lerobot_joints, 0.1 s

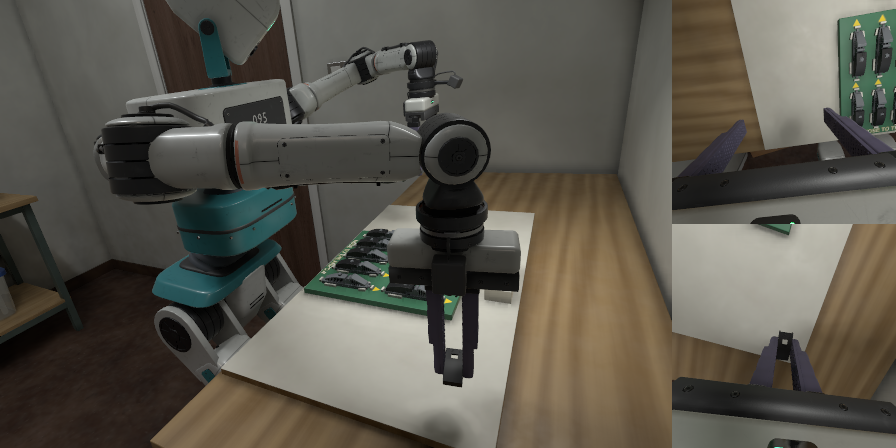R joints 98 36 -104 60 -79 85 -73, 595 -302 81, 1 1 -100, 99 11 1, 21. L joints 124 62 -113 111 107 -91 43, 413 306 164, 0 0 -100, -4 -100 0, 128. Torso joints 302. Base. Camera 667 -684 426, -44 82 -37, 89 43 -12
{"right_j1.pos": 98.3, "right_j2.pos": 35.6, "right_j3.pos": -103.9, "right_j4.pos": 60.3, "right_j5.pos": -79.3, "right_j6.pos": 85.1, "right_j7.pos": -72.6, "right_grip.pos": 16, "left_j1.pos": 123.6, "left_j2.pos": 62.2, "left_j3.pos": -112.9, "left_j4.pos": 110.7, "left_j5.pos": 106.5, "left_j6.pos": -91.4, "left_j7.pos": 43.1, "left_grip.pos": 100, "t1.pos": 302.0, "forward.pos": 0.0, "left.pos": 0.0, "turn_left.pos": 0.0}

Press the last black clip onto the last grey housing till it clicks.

{"right_j1.pos": 101.2, "right_j2.pos": 40.9, "right_j3.pos": -104.6, "right_j4.pos": 76.1, "right_j5.pos": -78.3, "right_j6.pos": 83.9, "right_j7.pos": -47.0, "right_grip.pos": 0, "left_j1.pos": 123.5, "left_j2.pos": 62.2, "left_j3.pos": -112.9, "left_j4.pos": 110.7, "left_j5.pos": 106.5, "left_j6.pos": -91.4, "left_j7.pos": 43.2, "left_grip.pos": 100, "t1.pos": 302.1, "forward.pos": 0.0, "left.pos": 0.0, "turn_left.pos": 0.0}
